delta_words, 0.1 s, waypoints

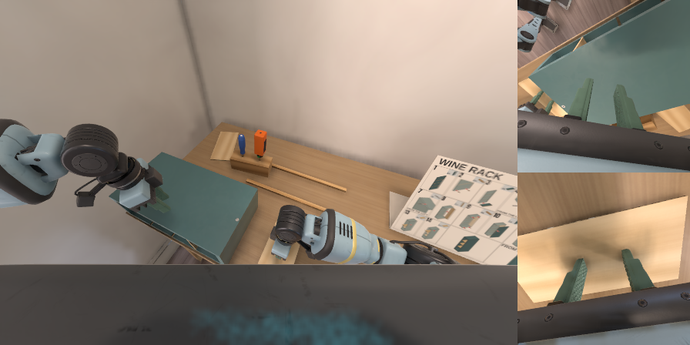R 81 633 187, 0 100 0, -43 0 -90, 50. L -257 411 239, 15 99 8, -42 -1 91, 30. Base. Head 0 50. Camera 651, 0 77 64, 100 0 0

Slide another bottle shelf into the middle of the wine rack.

R left 14 down 2 near 71 tipaway 0 close 1 L left 1 away 1 tipaway 0 B500500500 E502501
